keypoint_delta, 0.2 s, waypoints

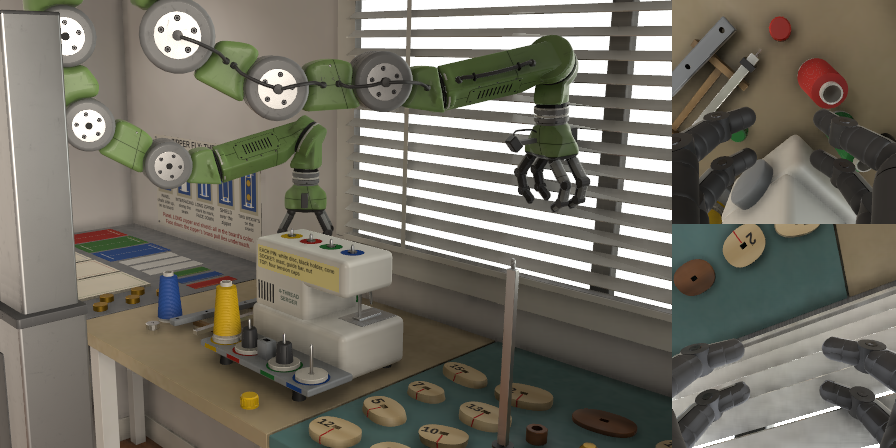R 388 274 1396, 8 99 8, -41 -4 91, 54, tips 18 -35 135, 18 35 134, -18 35 135, -18 -35 135. L -65 443 1714, -1 100 -1, 100 1 -2, 43, tips 18 30 147, 18 -30 147, -18 -30 146, -18 30 147. Base. Camera 606, 0 22 98, 100 -1 0

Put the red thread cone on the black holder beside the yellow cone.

R501500501498501498499501499t500500500i500500501m500500500r500500500 L531503516496500510506500492t500501500i500500500m500500500 B500500500
